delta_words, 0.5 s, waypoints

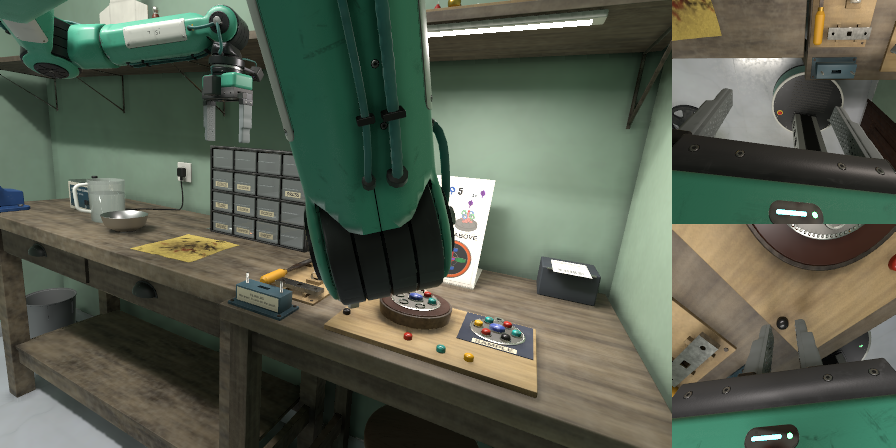R 43 275 649, 0 100 0, 52 0 -85, 25. L -233 -10 791, 0 100 0, 78 0 -62, 110. Base. Camera 318, 1 20 98, 100 -7 0

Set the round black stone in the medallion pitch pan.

R right 1 down 18 away 2 tipaway 0 L left 1 tipaway 0 B500500500
